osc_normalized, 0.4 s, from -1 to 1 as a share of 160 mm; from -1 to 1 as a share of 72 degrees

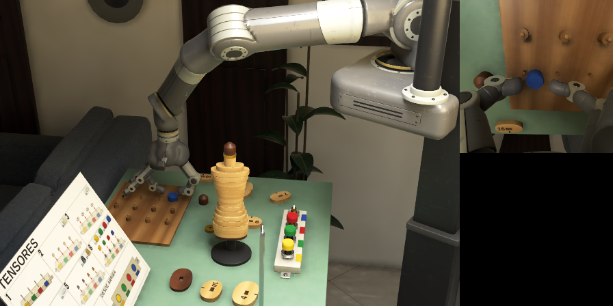R 636 190 33, 0 0 -100, 88 47 0, 36, tips 0 -31 158, 30 123 159, 0 29 160, -30 125 157. Base. Camera -520 1336 981, 56 -69 -45, -78 -63 -1

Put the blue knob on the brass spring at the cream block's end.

[0.000, 0.001, -0.100, 0.000, 0.000, 0.000, 0.52, 0.000, 0.000, 0.000, 0.000, 0.000, 0.000, 0.000, 0.000, 0.000, 0.000, 0.000, 0.000, 0.000, 0.000, 0.000]
